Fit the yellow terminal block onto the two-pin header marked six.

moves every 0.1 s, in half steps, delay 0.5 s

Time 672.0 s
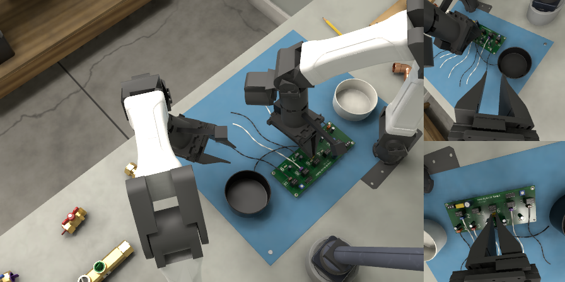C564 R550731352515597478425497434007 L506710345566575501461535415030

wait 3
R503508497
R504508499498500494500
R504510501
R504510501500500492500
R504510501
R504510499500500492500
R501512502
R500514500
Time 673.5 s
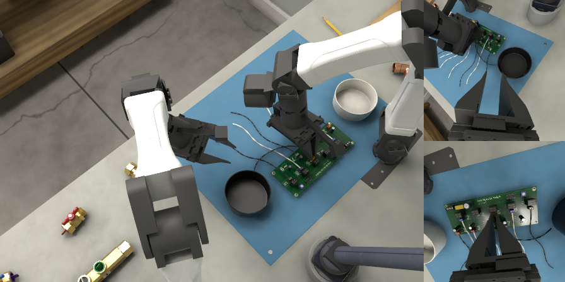C564 R550733352517596478425498434007 L506710345566575501461535415030

R488544514511500509500
R485550517515500508500
R485548519
hold
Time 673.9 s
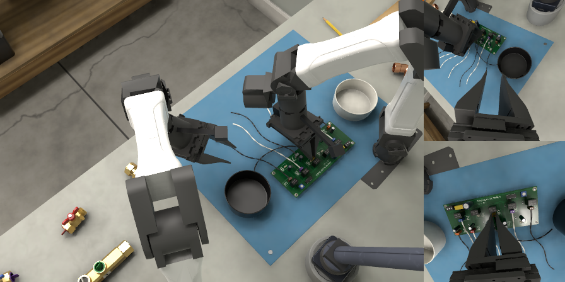C564 R550733352516596478425498434007 L506710345566575501461535415030

hold
hold
hold
R486538517513500507500
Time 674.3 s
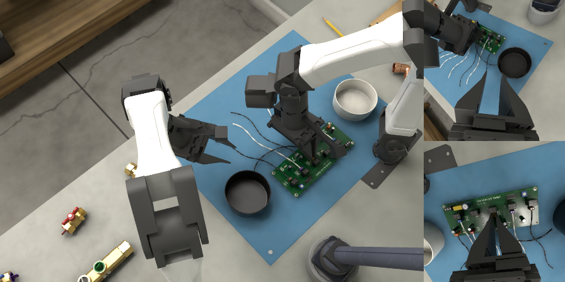C564 R550734353514597479425497434007 L506710345566575501461535415030

R488518508508500506500
R490496501502502506500
R494488495499502504500
R495484491497502503500
R497484490
hold
hold
R494486494
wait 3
R494486494499502504510
R494486494499502504505
hold
R494486494499502504497
hold
R496488493499502503503
R499484498
